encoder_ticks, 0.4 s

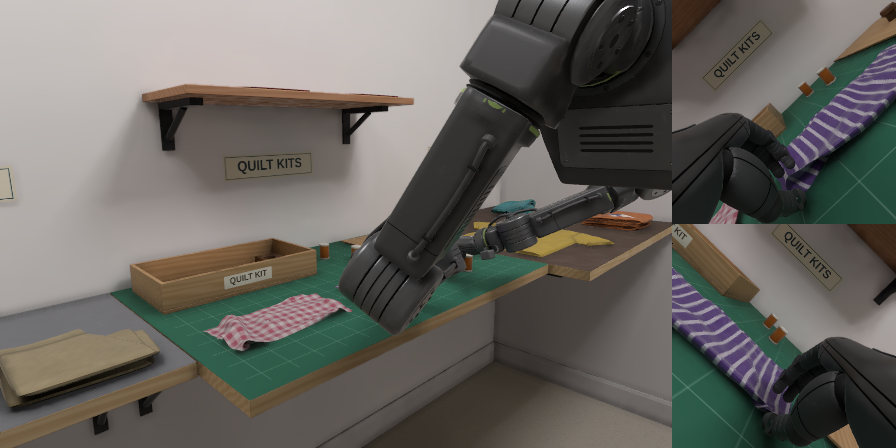R joints 20 55 -63 106 -33 -40 95, 502 -228 19, 48 5 -88, 87 10 48, 19, tips 13 24 104, 17 56 106, 3 56 106, -11 57 102, -23 59 91. L joints 27 18 -73 94 -33 -63 81, 501 -21 20, 48 -5 -88, -87 11 -48, 20, tips 13 -24 104, 18 -57 106, 3 -57 105, -11 -57 102, -24 -59 92. Torso joints 775. Base. Camera -119 656 336, 73 -65 -19, -67 -75 -2
2277,2679,1328,3252,1673,1594,3133,19,13,24,104,17,56,106,3,56,106,-11,57,102,-23,59,91,2359,2248,1215,3120,1667,1326,2971,20,13,-24,104,18,-57,106,3,-57,105,-11,-57,102,-24,-59,92,775,0,0,2048

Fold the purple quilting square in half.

2290,2723,1323,3331,1746,1557,3086,29,12,14,105,18,56,106,3,56,106,-11,56,103,-23,59,91,2362,2263,1226,3201,1717,1271,2917,27,12,-18,105,18,-56,105,3,-57,105,-11,-57,102,-23,-59,92,775,0,0,2048
